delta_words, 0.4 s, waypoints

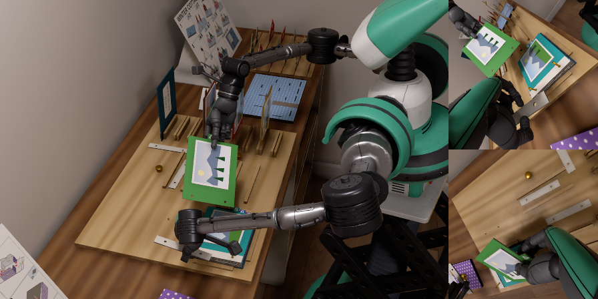R -28 924 1258, -6 42 -91, -33 85 41, 1, tips 14 39 124, 24 55 125, 6 54 125, -10 43 56, -22 41 51. L -81 1013 956, -29 95 8, -26 0 -96, 9, tips 17 -30 107, 18 -63 108, 6 -45 63, -10 -43 56, -22 -42 51. Base. Camera 1923, 0 60 80, 100 0 0

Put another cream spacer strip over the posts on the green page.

R right 33 down 17 near 51 tipnear 11 cw 10 tipright 10 close 1t500512496i499494498m499494498r500499500l500500500 L right 0 tipaway 0 close 3t500499498i501504499m500500502r500501502l501501502 B500500500
